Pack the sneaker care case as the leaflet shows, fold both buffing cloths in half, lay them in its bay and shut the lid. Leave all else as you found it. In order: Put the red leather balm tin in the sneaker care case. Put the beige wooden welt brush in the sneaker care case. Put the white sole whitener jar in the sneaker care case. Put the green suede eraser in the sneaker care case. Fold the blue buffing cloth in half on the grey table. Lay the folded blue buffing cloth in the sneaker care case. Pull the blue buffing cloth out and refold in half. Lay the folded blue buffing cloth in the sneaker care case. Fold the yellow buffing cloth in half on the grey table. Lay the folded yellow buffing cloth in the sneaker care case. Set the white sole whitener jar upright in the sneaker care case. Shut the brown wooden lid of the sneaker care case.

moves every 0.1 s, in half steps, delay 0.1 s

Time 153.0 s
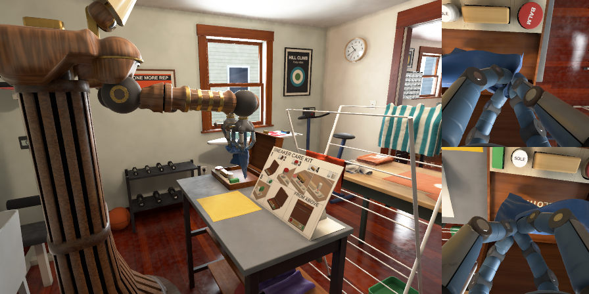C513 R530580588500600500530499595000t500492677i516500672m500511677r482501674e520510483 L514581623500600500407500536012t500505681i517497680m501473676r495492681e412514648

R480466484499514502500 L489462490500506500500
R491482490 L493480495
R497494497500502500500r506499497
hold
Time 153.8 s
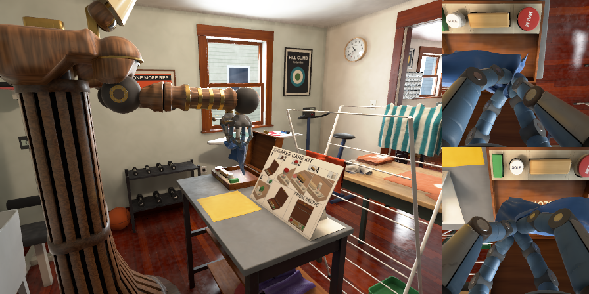C513 R527574585500600500539500592000t500492677i516500672m500511677r482501674e521507480 L512574622500600500408500539012t500505681i517497680m501473676r495492681e411511649

hold
hold
hold
hold
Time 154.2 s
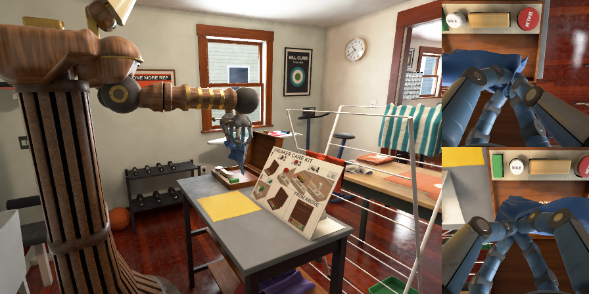C513 R527574585500600500539500592000t500492677i516500672m500511677r482501674e521507480 L512574622500600500408500539012t500505681i517497680m501473676r495492681e411511649

hold
hold
hold
hold
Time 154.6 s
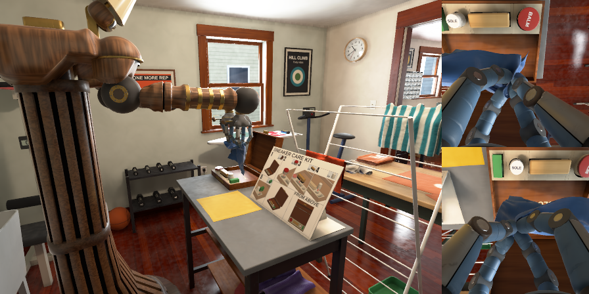C513 R527574585500600500539500592000t500492677i516500672m500511677r482501674e521507480 L512574622500600500408500539012t500505681i517497680m501473676r495492681e411511649

hold
hold
hold
hold
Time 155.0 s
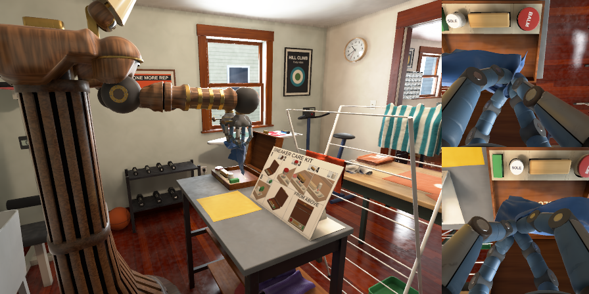C513 R527574585500600500539500592000t500492677i516500672m500511677r482501674e521507480 L512574622500600500408500539012t500505681i517497680m501473676r495492681e411511649

hold
R475494480 L477492481
R452488461500498500500e509498469 L454486462500498500500e479500511
R433482444500496500500e511496459 L433482444e470498517
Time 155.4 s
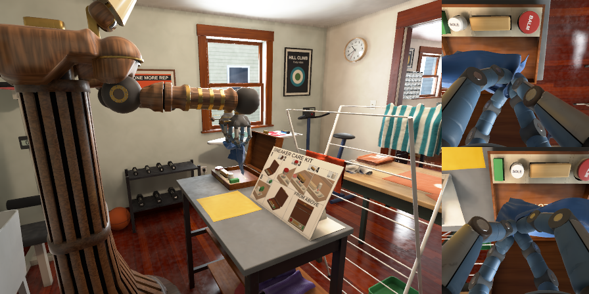C513 R522573582500600500538499592000t500492677i516500672m500511677r482501674e523507476 L507573619500600500408500539012t500505681i517497680m501473676r495492681e407511650

R424478434e511500451 L423480431e469500516
R429482421499498502500e512504443 L427482420499498502500e482502508
R443484411499496502500e511504434 L442484413
R469488399e510504419 L468494401499498502500
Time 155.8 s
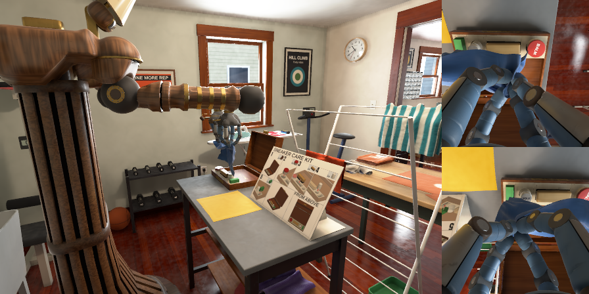C513 R507569566501600501536499593000t500492677i516500672m500511677r482501674e526506462 L492570602501600500407500537012t500505681i517497680m501473676r495492681e402510653

R494492394e508504409 L493502391
R518498392e503504403 L517512389
R535500393 L535518393499498502500
R544502397 L540522395
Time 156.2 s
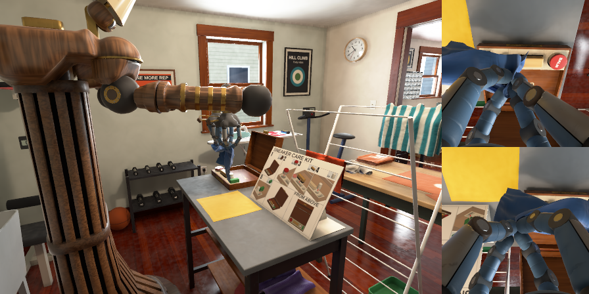C513 R510569543501600501536499593000t500492677i516500672m500511677r482501674e527507440 L495572579500600501407500536012t500505681i517497680m501473676r495492681e416512646

R545502399497500501500 L542524396e583516436
R544502403 L541526398e576510436
R542502402 L541526398e574512431
R542504402 L541526400e572516426
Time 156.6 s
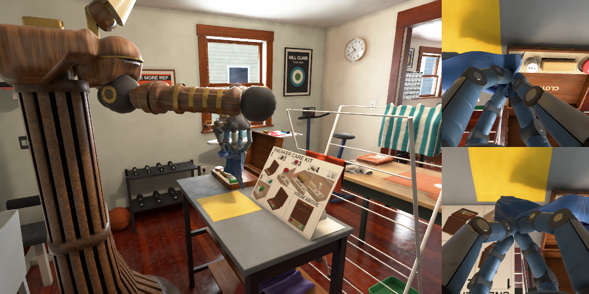C513 R520570521500600501535499594000t500492677i516500672m500511677r482501674e523509417 L505578557499600501407499536012t500505681i517497680m501473676r495492681e434515631

R544502403 L541526400e566516424
R544502403 L543524401e564514419
R543502405 L543522401e557510419
R543502405 L542518402e555508414
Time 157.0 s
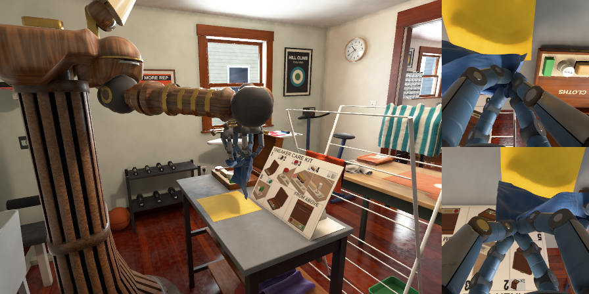C513 R531571499500600501535499594000t500492677i515500672m500511677r482501674e515509396 L515584534499600501407499536012t500505681i517497680m501473676r495492681e448517613

R543500405 L541514404e552506408
R541502404 L541510404e546504408
R541502404 L543506405e544500403
R544504409 L544506409e537498403
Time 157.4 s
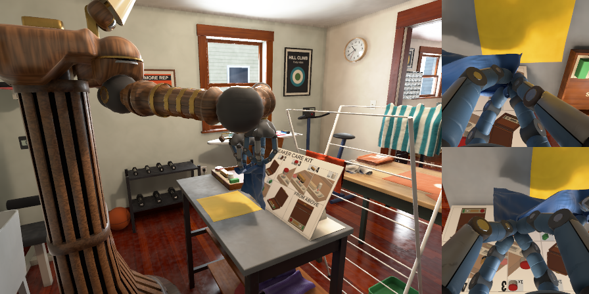C513 R540571481500600501535499594000t500492677i515500672m500511677r482501674e508509384 L524587515499600501407499536012t500505681i517497680m501473676r495492681e457518598

R543508416 L543508416e534496402
R544514427 L544514427e525500407
R543518435 L544518437e520502409
R541520445 L543520446
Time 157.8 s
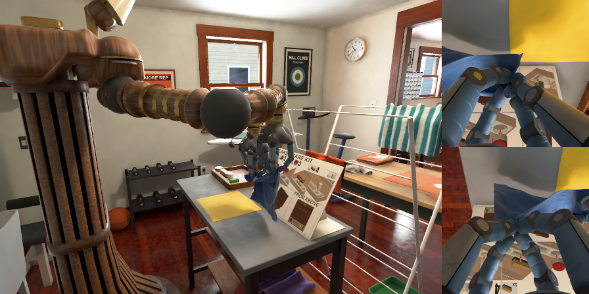C513 R551575461499600501535500593000t500492677i515500672m500511677r482501674e498510371 L536591495498600501407498536012t500505681i517497680m501473676r495492681e465517572

R539522452 L541522451
R538524454e492508493 L539522457
R537524456e495506496 L536524460
R528526459e493512495 L529528462
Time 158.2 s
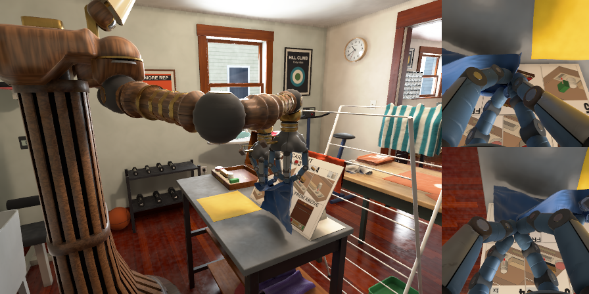C513 R560580451499600500536500593000t500492677i515500672m500511677r482501674e496512369 L544595486498600500407498536012t500505681i517497680m501473676r495492681e467518558

R513532464 L517532466
R491536473 L492534474
R471538481 L472536483
R462538486 L462538488
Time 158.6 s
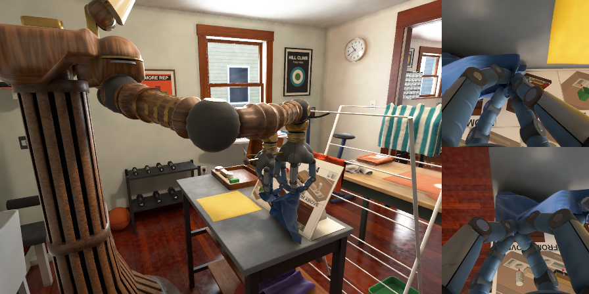C513 R560589444500600500536500593000t500492677i515500672m500511677r482501674e491517365 L545604478499600501407499536012t500505681i517497680m501473676r495492681e466522546

R460538488 L459540489
R461538486e475520482 L462540488e495522502
R463540484 L461540484e494520498
R463540484 L461540484e493524495
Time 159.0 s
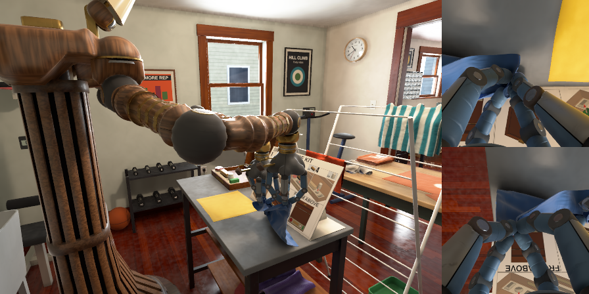C513 R552598440500600500535500593000t500492677i515500672m500511677r482501674e484522361 L537614475500600500407500536012t500505681i517497680m501473676r495492681e465527550

R461540486 L462540486
R461538486 L462540486
R462538486 L461538486
R462538486 L461538486
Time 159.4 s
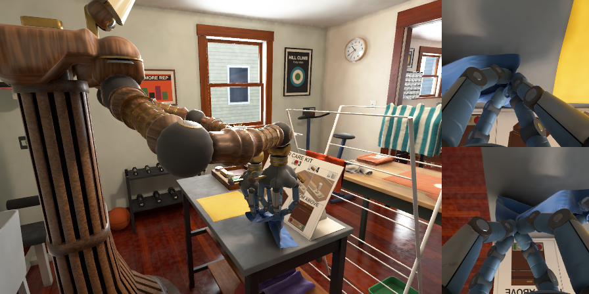C513 R546606437500600500536500593000t500492677i515500672m500511677r482501674e479526358 L530622472500600500407500536012t500505681i517497680m501473676r495492681e464532550

R463538484 L462538486
R461538484 L470530489
R463536484 L475520493e496510494
R464534487 L484508496e498504493
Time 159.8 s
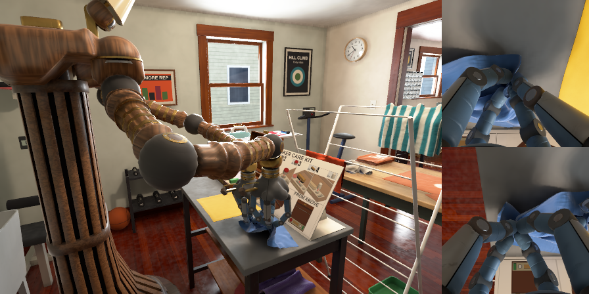C513 R537616433500600500536500593000t500492677i515500672m500511677r482501674e470532354 L522630468500600500407500536012t500505681i517497680m501473676r495492681e462538551

R464532487 L494500500e502498490
R464530487
R465530485
R464530487
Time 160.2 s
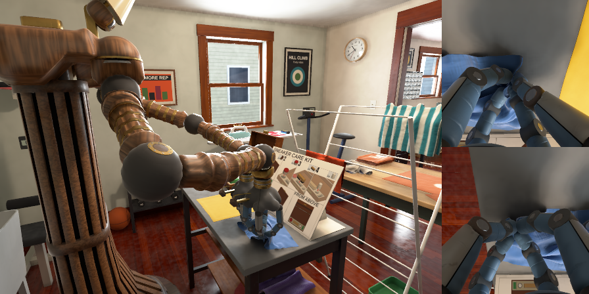C513 R530624430500600500536500593000t500492677i515500672m500511677r482501674e463536351 L522631468500600500407500536012t500505681i517497680m501473676r495492681e462537551

R464530487
R469528486e477506492
R472524490
R481512493
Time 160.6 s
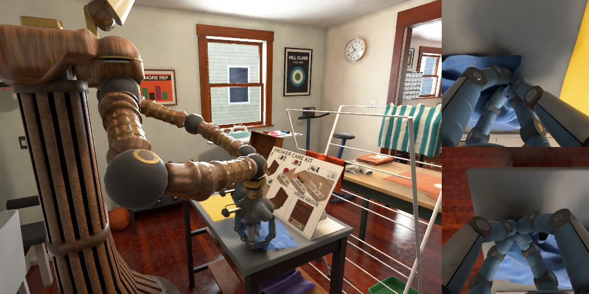C513 R523630427500600500536500593000t500492677i515500672m500511677r482501674e457537349 L522631468500600500407500536012t500505681i517497680m501473676r495492681e462537551

R492502499
hold
hold
hold
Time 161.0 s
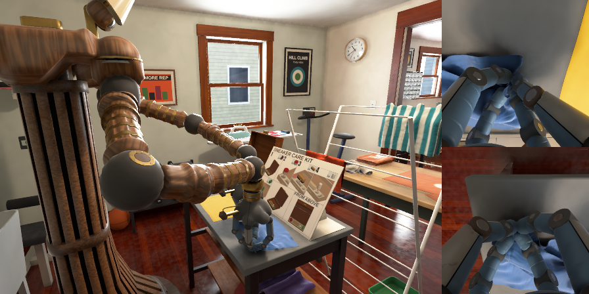C513 R523631427500600500536500593000t500492677i515500672m500511677r482501674e456538349 L522631468500600500407500536012t500505681i517497680m501473676r495492681e462537551

hold
R497498501 L497498503
R497498503 L496498505
hold
hold
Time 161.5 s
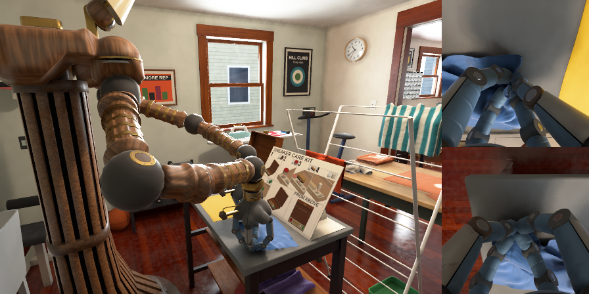C513 R522631427500600500536500593000t500492677i515500672m500511677r482501674e457538349 L522631469500600500407500536012t500505681i517497680m501473676r495492681e462537551

hold
R497496501 L496496499
R497494501t500504497i502500501m500491494r503499499 L497494501t500489494i485503491m499509496r515507492
R497492501t500491500i508500504m500505499r496499502 L497492501t500507499i498503496m499503500r496507498
R497492501t500483502i513500507m500516502r489499505 L497492501t500520499i510502499m499498502r478504498
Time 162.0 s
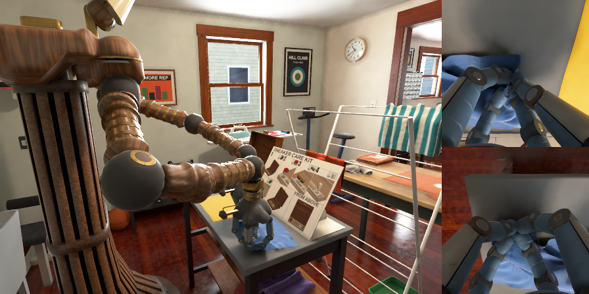C513 R522630427500600500536500593000t500491677i516500672m500511676r482501674e457538349 L522630469500600500407500536013t500505682i518498680m501473677r495492681e462537551

R497490501t500479502i512500506m501520503r488499505 L496490501t500524497i513502499m499496502r475504497
R498486499m501515503 L497486501t500520498i513500501m500496502r474505499
R498482499t500494500 L497482501t500509498i506500501r488504500
R498476499t500499500r499500500 L496476501t500502500
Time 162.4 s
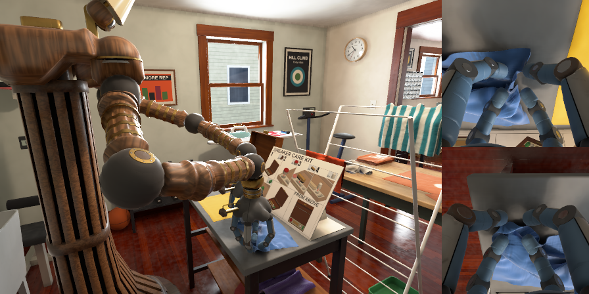C513 R522628427500600500536500593039t500470678i528500679m500529678r471500679e457537349 L522628469500600500407500536040t500530679i529500678m500471679r471499678e462537552

R499464496i501500500 L486464503t500499500r501500500
R504454489 L475452506
R513448475 L457450512
R523450466 L443454516e501486543
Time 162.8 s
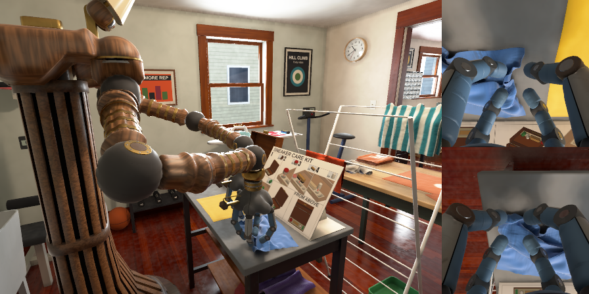C513 R524619424500600500536500593040t500470679i529500679m500530679r471500679e456531347 L517618470500600500407500536040t500530679i530500679m500470679r470500678e463534559

R524462464 L445466516e502486537
R518478473 L459478513
R509490486 L476490508
R501496496
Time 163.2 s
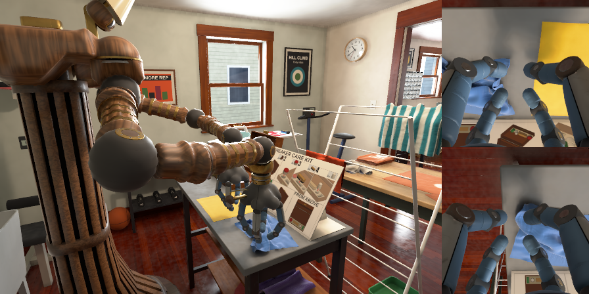C513 R529613418500600500536500593040t500470679i530500679m500530679r470500679e456527345 L508613472500600500407500536040t500530679i530500679m500470679r470500678e463532566

hold
hold
R491510518t500502500i498500500m500498500r502500500 L510514489t500497500i497500500m500503500r502500500
R488526538t500504500i496500500m500496500r505500500 L523530477t500495500i495500500m500505500r504500500
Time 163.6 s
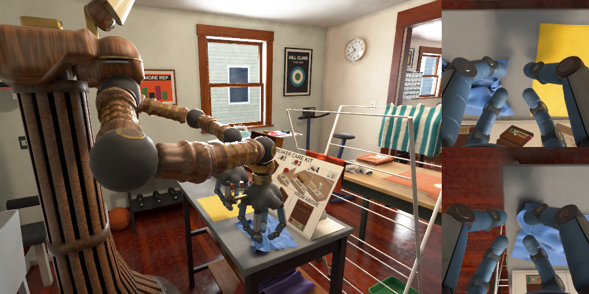C513 R528614420500600500536500593039t500471678i529500679m500530679r471500679e456528346 L509614471500600500407500536039t500529679i529500679m500471679r470500678e463532564

R487542546t500504500i496500500m500496500 L528544470t500495500i495500500m500505500
R487550546t500504500i495500500m500495500r505500500 L527550472t500495500i495500500m500505500r504500500
R491550531t500504500i496500500m500495500r504500500 L515548482i496500500m500504500r504500500
R495542515t500503499i495500498m500495498r505500498 L504542495499498497500t500498499i497500499m500503499r502500499e496514477
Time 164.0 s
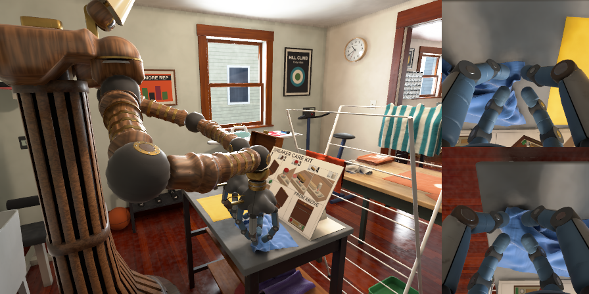C513 R526625428500600500536500593029t500476679i524500679m500524679r476500679e460536350 L515625466499600501407499536027t500523679i524500679m500476679r475500679e462537554

R494536504t500501500i498500500m500498500r501500500 L498536499t500495497i492500496m500509496r508500497
R496530501t500502499i496500498m500496498r504500498 L497528501t500499500i499500500m500501500r502500500
R498520499t500506498i491500496m500491496r510500496 L497520501t500501501i501500501
R496510499t500510495i485500492m500485492r516500492 L496510501m500496502r498500502
